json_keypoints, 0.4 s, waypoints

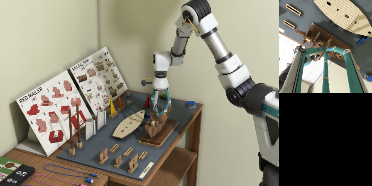R 177 -611 124, 5 3 -100, -83 -55 -6, 1, tips 0 -8 199, 4 4 198, -5 4 198. Base. Camera 1321 961 1118, -50 -76 -41, -84 54 1
{"arm": {"points": [170.9, -615.0, 243.4, 185.6, -605.0, 124.3, 168.2, -616.5, 123.0], "thumb": [0.0, -8.4, 198.6], "index": [3.9, 4.3, 198.1], "middle": [-4.6, 4.3, 198.3]}, "base": [0.0, 0.0, 0.000]}

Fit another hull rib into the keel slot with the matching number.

{"arm": {"points": [170.7, -614.1, 236.0, 185.0, -604.4, 116.9, 168.3, -615.4, 115.7], "thumb": [0.0, -0.9, 196.1], "index": [-4.1, -1.6, 194.1], "middle": [3.4, -1.2, 194.3]}, "base": [0.0, -0.2, 0.000]}
